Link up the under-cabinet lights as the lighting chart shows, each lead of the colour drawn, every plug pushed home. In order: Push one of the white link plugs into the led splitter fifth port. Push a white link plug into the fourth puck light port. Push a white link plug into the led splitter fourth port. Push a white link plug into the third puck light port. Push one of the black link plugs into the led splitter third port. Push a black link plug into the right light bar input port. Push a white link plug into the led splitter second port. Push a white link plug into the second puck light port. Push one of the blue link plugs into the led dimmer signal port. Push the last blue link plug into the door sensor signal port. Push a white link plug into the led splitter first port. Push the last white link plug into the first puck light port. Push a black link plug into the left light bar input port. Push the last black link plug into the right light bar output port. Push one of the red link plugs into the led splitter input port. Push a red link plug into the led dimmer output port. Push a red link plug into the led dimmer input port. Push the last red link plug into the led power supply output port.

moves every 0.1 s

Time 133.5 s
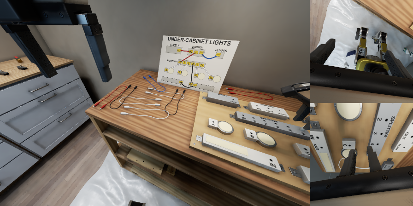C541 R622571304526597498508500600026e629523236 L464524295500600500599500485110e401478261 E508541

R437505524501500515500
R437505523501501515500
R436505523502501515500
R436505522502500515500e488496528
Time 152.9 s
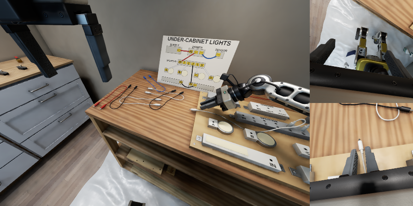C541 R558587342434571525535500594018e619543261 L464524295500600500599500485110e401478261 E508541

R499500500500501500505
R497502501500503501500
R493504501500505502500
R488508502501508502500
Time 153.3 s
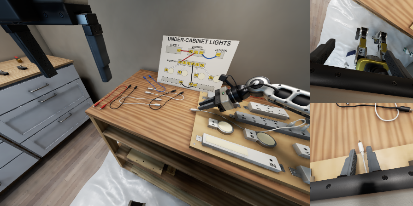C541 R556588343434569529540500592023e619543260 L464524295500600500599500485110e401478261 E508541

R485510503501510502500
R487511502501509502500
R491511502501506502500
R496510501501503501500
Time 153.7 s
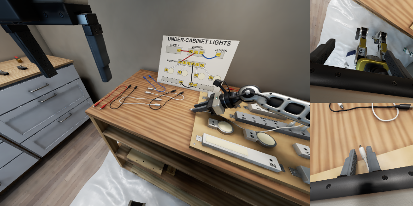C541 R551593344436567537550500586023e619545260 L464524295500600500599500485110e401478261 E508541

R499507500
R500504500
hold
R500500500
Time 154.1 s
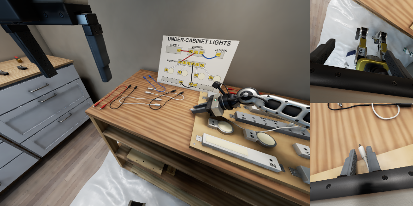C541 R551594344436567538550500586023e619546260 L464524295500600500599500485110e401478261 E508541

R500499500500500500477
hold
R500500500
hold
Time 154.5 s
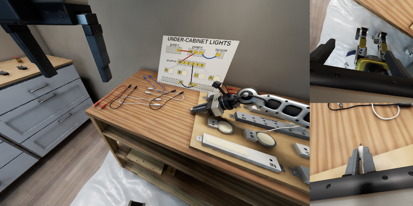C541 R551594344436567538550500586011e619546260 L464524295500600500599500485110e401478261 E508541

hold
hold
R502495499
R505489497499499498500
R514481491497495494500
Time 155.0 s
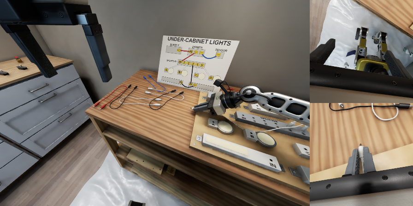C541 R552591343437569536549500587011e619545259 L464524295500600500599500485110e401478261 E508541

R524477483494491489500
R536476474491487482500
R547479466490483477500
R554483461491481473500
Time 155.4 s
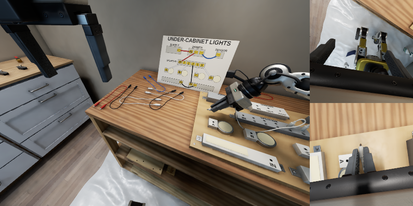C541 R569582331453587516530499595011e622536256 L464524295500600500599500485110e401478261 E508541

R559486459492480471500e507478486
R561488459494480470500e508479481
R562489459496480470500e509485477
R562491460498480470500
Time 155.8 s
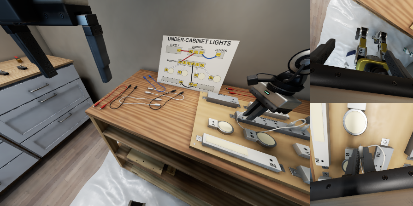C541 R595576313493600502501498600011e626528248 L464524295500600500599500485110e401478261 E508541

R562491461500480470500
R562493462502480470500
R561496464505480470500
R557502468507481472500
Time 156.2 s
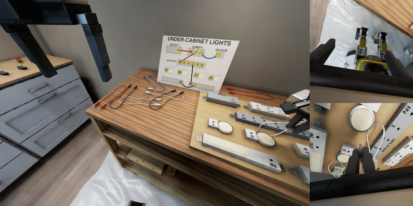C541 R621574298534593511472499596011e631529229 L464524295500600500599500485110e401478261 E508541

R549509472507483476500
R534515480506488483500
R520519488504492489500
R510517495502496494500
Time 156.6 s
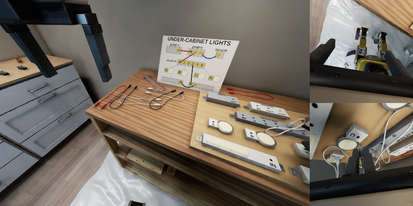C541 R634581291551582525456500590011e630533210 L464524295500600500599500485110e401478261 E508541

R503513498
hold
R500502500
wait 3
R499501500
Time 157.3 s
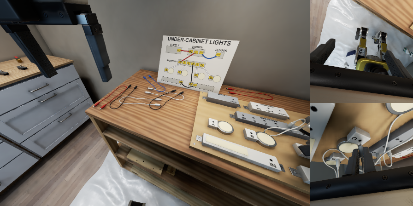C541 R634583290551582525456500590011e630533208 L464524295500600500599500485110e401478261 E508541

R499502500
R499504500500500499500
R499505499
R499506499
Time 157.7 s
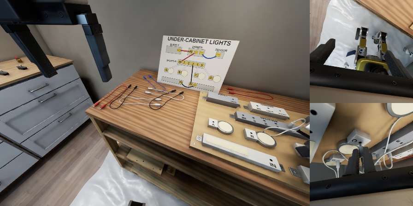C541 R634585290552581525456500590011e630533209 L464524295500600500599500485110e401478261 E508541

R500507500
R500509500
R500511499
R500512499
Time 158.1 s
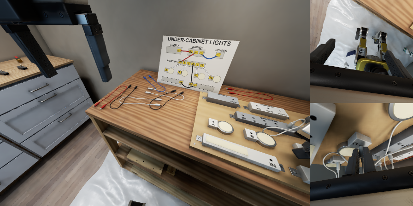C541 R634587290553581526456500590011e630533209 L464524295500600500599500485110e401478261 E508541

R500512499
R500511499
hold
hold
R499504499
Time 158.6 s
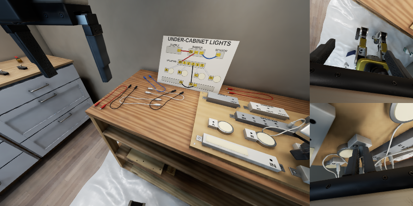C541 R634588290553580526456500590011e630533209 L464524295500600500599500485110e401478261 E508541

R499501500499500502515
hold
hold
hold
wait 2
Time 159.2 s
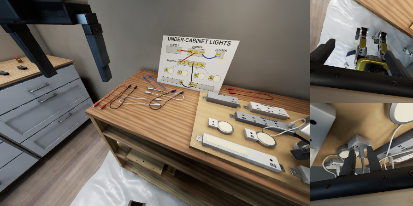C541 R633588290552581526456500590026e630533209 L464524295500600500599500485110e401478261 E508541

R499495499
R496490498
R492482496
R489476495
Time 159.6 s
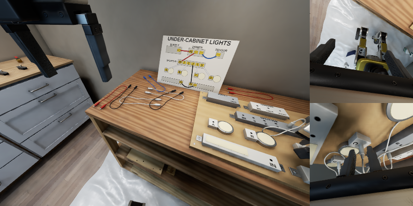C541 R632584289552581526456500590026e630533208 L464524295500600500599500485110e401478261 E508541

R485473496499502502500
R481473499498506505500
R474478505496512510500
R468484510494518515511
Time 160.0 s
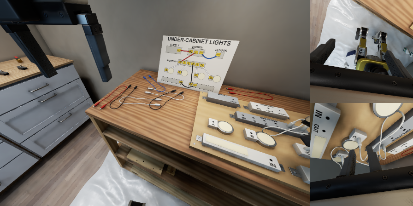C541 R623573289548586519464499593026e631532215 L464524295500600500599500485110e401478261 E508541

R462489517494523520500e500488551
R458493522496527523500e496487550
R456496527498530522500e493489547
R455499531500531521500e491492542
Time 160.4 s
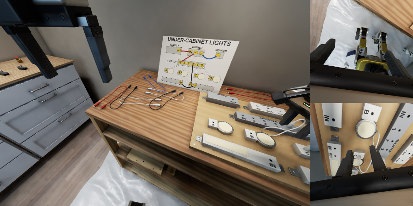C541 R606569298522598500502500600037e629527236 L464524295500600500599500485110e401478261 E508541

R455500536503532517500
R455501539504534512500
R454502542504536508500
R454502544504536506500
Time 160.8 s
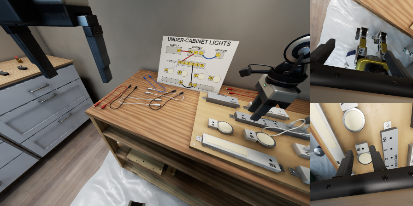C541 R587570314502600499550500587037e623525254 L464524295500600500599500485110e401478261 E508541

R455504545505537504500
R455505545506537504500
R456505545508536504500e472496534
R458505546510536505500
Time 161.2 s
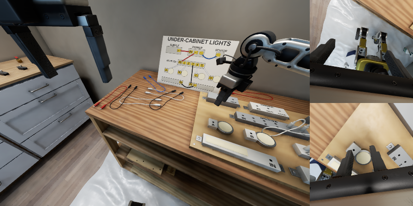C541 R567571333496600507588500548037e611524271 L464524295500600500599500485110e401478261 E508541

R460506547514535504500
R461508547517533503500
R462509547520531501500
R463509549523530500500
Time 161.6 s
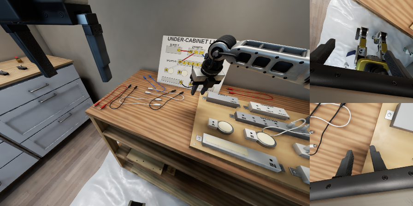C541 R550574353501596530600499501037e598525283 L464524295500600500599500485110e401478261 E508541

R464510550526527497500
R466512549529524494500
R470517547529521491500
R474520543528518489500
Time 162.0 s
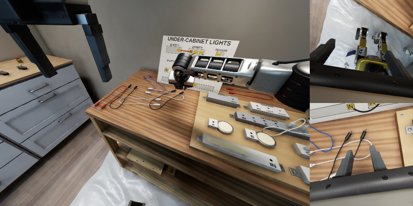C541 R535580373524577559593499464037e576528294 L464524295500600500599500485110e401478261 E508541

R480521533523513490500
R487520522517509492500
R494516512511505494500
R498511505
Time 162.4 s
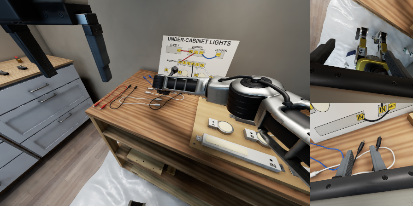C541 R529588384541557571586500450037e556538296 L464524295500600500599500485110e401478261 E508541

R501506502
hold
hold
hold
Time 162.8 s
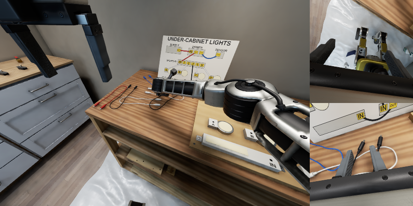C541 R529590384542556572586500450037e555539296 L464524295500600500599500485110e401478261 E508541

R502502504500499500504
R504504509
R506507514499499501500
R507509518498498501500
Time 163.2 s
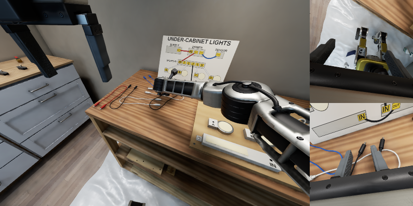C541 R530591388541556572587500451041e553541296 L464524295500600500599500485110e401478261 E508541

R506511516498498501500
R504512511
R502510505
R501507502500499500500
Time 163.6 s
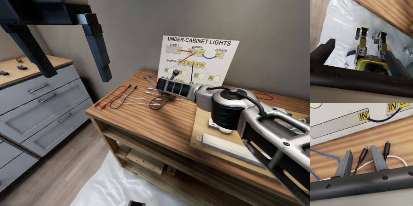C541 R532596393539558571588500452041e548545295 L464524295500600500599500485110e401478261 E508541

R500504500
hold
hold
hold
R500500500500500500460
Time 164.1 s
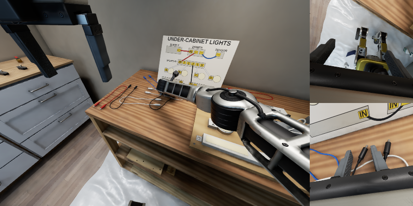C541 R532597393538558572588500453041e548545295 L464524295500600500599500485110e401478261 E508541

hold
hold
hold
hold
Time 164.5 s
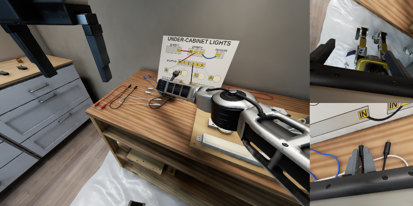C541 R532597393538558572588500453011e548545295 L464524295500600500599500485110e401478261 E508541

hold
hold
hold
R499496500
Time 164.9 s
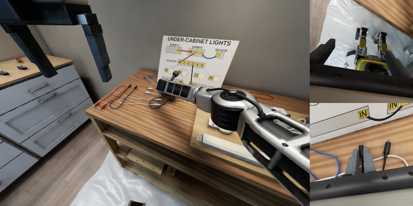C541 R532597393538558572588500453011e548545295 L464524295500600500599500485110e401478261 E508541

R499489500500498500500
R498476498500493500500
R496464495500488500500
R492451491501480500500
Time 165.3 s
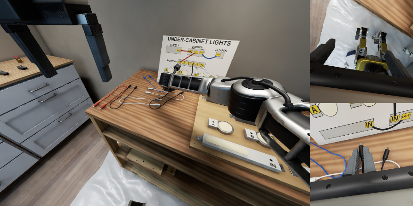C541 R530585391529558576594500465011e558538296 L464524295500600500599500485110e401478261 E508541

R489443488501473500500
R486437487501469500500e552458488
R484435487502467500500
R482434488503468501500
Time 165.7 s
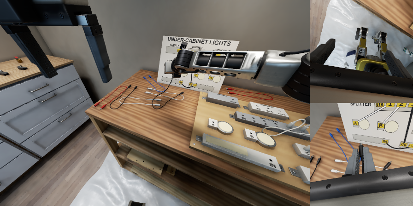C541 R524559386492556583600500509011e579522292 L464524295500600500599500485110e401478261 E508541

R482434488505470501500
R482433488508474502500
R483432488511478504500e517480486
R485431489513483507500e514482487
